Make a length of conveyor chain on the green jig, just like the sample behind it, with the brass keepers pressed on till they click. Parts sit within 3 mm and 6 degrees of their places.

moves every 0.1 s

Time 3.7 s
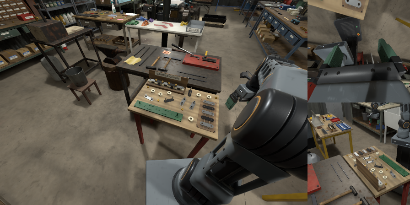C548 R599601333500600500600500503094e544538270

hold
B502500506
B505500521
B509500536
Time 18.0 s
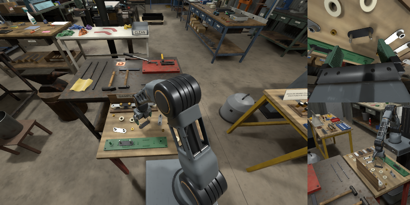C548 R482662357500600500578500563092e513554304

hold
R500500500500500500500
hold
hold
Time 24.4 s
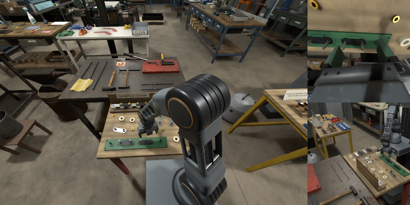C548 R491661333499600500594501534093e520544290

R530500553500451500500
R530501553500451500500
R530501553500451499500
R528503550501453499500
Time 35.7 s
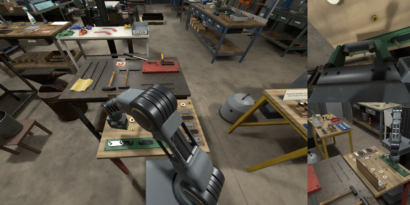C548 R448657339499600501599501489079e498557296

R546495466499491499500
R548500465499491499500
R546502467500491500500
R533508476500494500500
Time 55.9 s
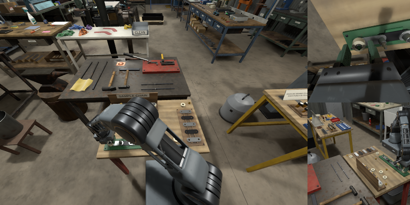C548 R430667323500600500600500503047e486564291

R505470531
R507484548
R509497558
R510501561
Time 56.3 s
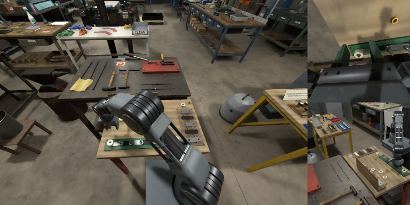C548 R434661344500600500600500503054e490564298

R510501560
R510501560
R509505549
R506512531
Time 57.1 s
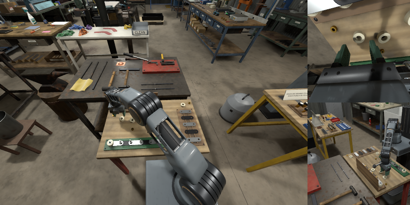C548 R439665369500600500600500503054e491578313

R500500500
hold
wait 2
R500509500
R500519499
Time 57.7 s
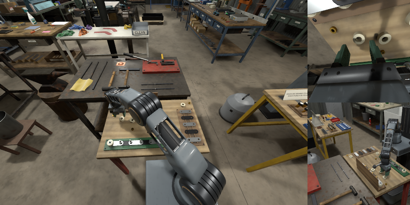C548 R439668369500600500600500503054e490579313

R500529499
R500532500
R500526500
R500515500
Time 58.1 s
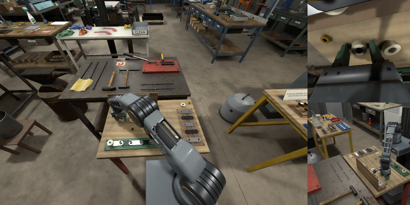C548 R439679369500600500600500503054e488586315

R500506500
hold
hold
R501500500500500500472
hold
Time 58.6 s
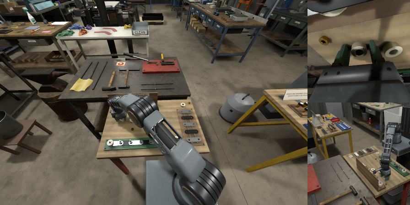C548 R439680369500600500600500503054e488587316

hold
hold
hold
hold
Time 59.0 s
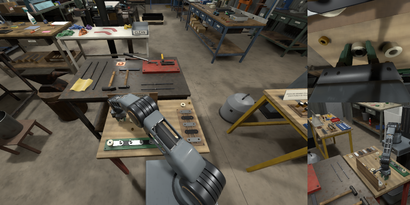C548 R439680369500600500600500503037e488587316

hold
hold
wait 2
R500487500
R500472499
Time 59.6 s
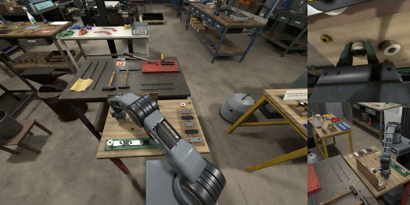C548 R439676369500600500600500503036e489585315

R500455497
R501449491
R505460472
R509479449
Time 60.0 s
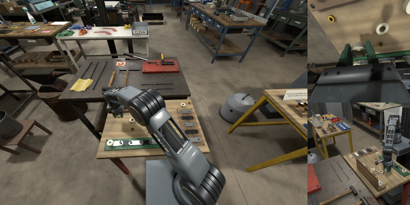C548 R440659360500600500600500503036e492571309

R511492437
R512497435
R512500435
R511502438
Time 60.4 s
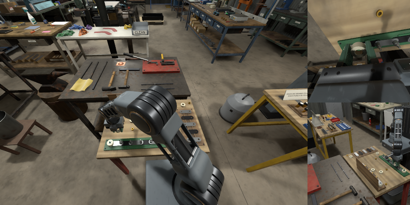C548 R444658332500600501600500503036e497556294

R508508455
R505513474
R502511488
hold
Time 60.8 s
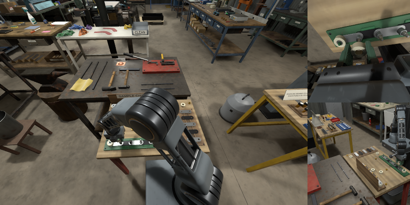C548 R446662322500600500600500503036e498553288

hold
hold
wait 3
R500509500
R500517500
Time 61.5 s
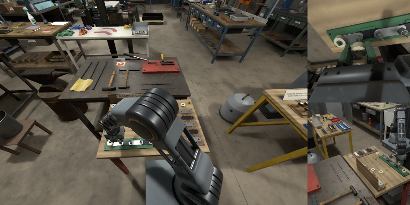C548 R446663322500600500600500503036e497554289

R500521501
R500519501
R501516500
R500513499
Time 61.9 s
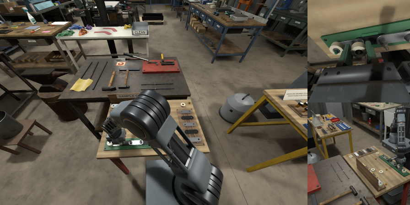C548 R446671322500600500600500503036e493558291

R500513500
R500511500
R500505500
hold
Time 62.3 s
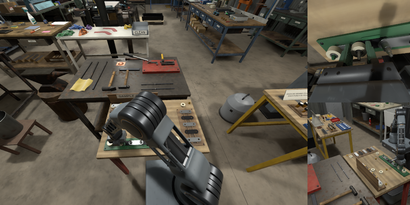C548 R446675322500600500600500503036e491560292

hold
R500500500500500500514
R500500500500500500511
hold
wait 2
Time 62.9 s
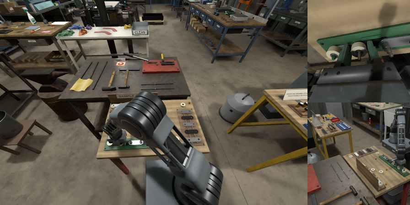C548 R446675322500600500600500503047e491560292

hold
R501495500
R500485500
R501473505500500500507
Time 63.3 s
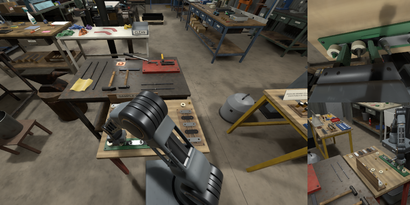C548 R446673322500600500600500503047e493559291

R503464513
R508469527
R512484543
R515496555
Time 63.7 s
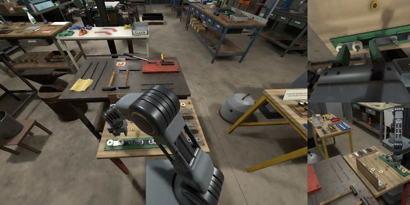C548 R449661333500600500600500503054e499555294

R515501557
R516501557
R516501556
R513505546
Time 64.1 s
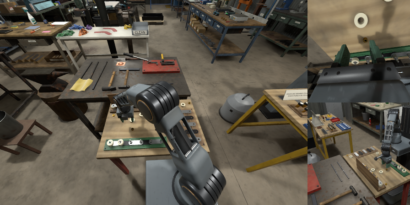C548 R457661358500600500600500503054e501561306

R508512528
R503513513
hold
hold
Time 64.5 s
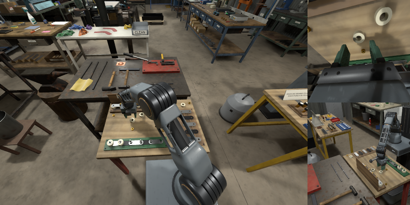C548 R459665366500600500600500503054e501566311

hold
R500500500
hold
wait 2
R500509500
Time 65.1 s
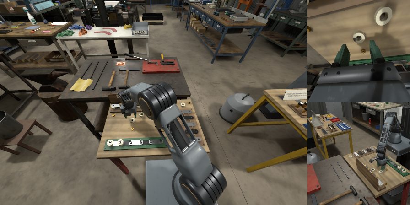C548 R459665366500600500600500503054e501566311

R500519500
R500528500
R501533500
R501527500
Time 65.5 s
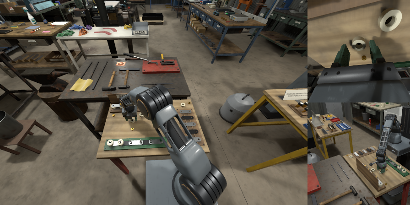C548 R459676366500600500600500503054e498572314

R500515500
R500506499
hold
R500500500
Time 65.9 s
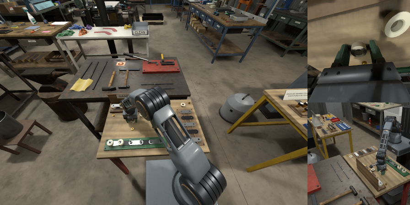C548 R459680366500600500600500503054e497574315

R500500500500500500472
hold
hold
hold
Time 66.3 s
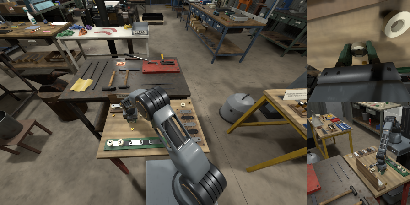C548 R459680366500600500600500503037e497574315

hold
hold
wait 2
R500488500
R500474500
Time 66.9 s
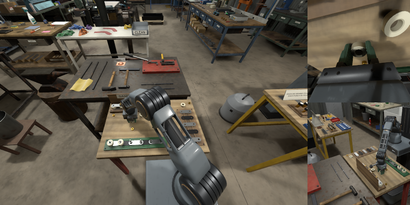C548 R459679365500600500600500503036e498573314

R500459499
R501451494
R502459475
R504475454
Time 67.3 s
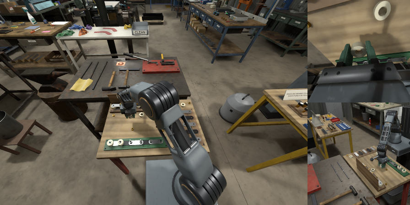C548 R459660361500600500600500503036e502561306

R505490442
R506497439
R506500437
R506502441
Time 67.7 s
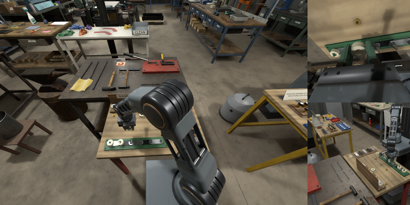C548 R461658335500600501600500503036e506550292

R504508457
R502514476499499500500
R501511490
hold
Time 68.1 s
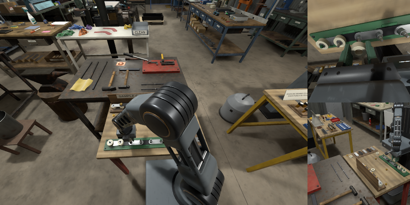C548 R462662322500600500600500504036e506548287

hold
hold
hold
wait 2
R500509500
